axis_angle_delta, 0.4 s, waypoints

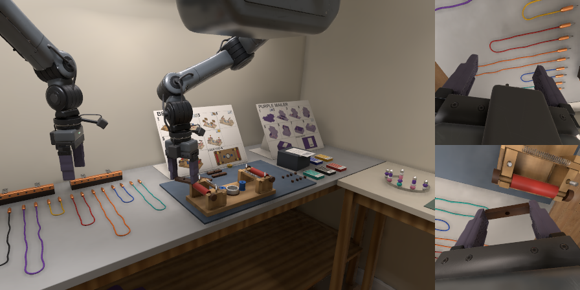R 268 31 112, -3 -5 -100, -90 -43 5, 69. L 390 324 160, 0 0 -100, 91 -41 0, 94. Base. Camera -459 417 457, 78 -56 -28, -57 -82 2

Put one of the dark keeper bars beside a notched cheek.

right position: -2.8 -2.2 2.7; rotation: 0.19 0.10 0.98 26.1; gripper: 6.2
left position: 0.0 0.0 0.0
base: 0.0 0.0 0.0
